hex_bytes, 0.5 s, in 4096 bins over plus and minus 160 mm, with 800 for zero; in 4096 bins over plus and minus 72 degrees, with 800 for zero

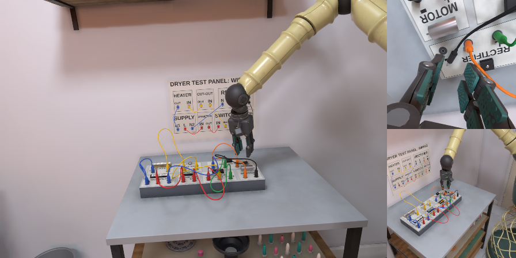R 178 387 922, 14 97 21, -83 0 56, 34. Camera 499, -2 30 95, 100 6 0

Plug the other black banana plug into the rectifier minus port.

8457C98FC82F77D8ADD08
